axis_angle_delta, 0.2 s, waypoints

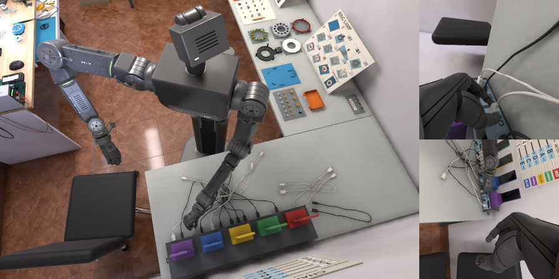R 337 -341 1039, 39 -18 -90, 42 91 0, 15, tips 13 20 105, 13 59 105, 6 37 62, -8 34 55, -18 33 50. L 517 74 824, 52 31 -80, -51 86 0, 7, tips 12 -25 104, 13 -51 105, 6 -38 55, -9 -35 48, -18 -34 44. Base. Camera 537 181 2103, -36 -11 -93, -26 97 -1

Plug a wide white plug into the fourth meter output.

right position: 0.0 0.0 0.0; thumb: 0.0 0.0 0.0; index: 0.0 0.0 0.0; middle: 0.0 0.0 -0.1; ring: 0.0 0.0 0.0; little: 0.0 0.0 -0.1
left position: 0.7 0.0 -0.2; rotation: 0.39 -0.47 0.79 0.7; gripper: 0.0; thumb: 0.1 -0.6 -0.2; index: 0.1 0.6 -0.2; middle: 0.0 0.0 0.0; ring: 0.0 -0.1 0.0; little: 0.0 0.0 0.0
base: 0.0 0.0 0.0
